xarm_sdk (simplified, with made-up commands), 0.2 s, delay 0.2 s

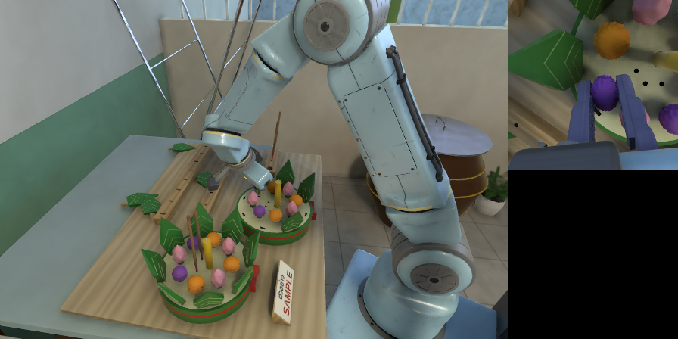R 460 -59 94, -14 -45 -88, -95 31 0, 20. Base. Camera 121 448 547, 47 -68 -56, -82 -57 1
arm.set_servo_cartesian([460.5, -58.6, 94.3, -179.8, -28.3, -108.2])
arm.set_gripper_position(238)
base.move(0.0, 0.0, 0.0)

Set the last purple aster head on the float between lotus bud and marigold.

arm.set_servo_cartesian([458.7, -59.5, 86.1, -179.9, -28.7, -108.2])
arm.set_gripper_position(189)
base.move(0.0, -0.1, 0.0)
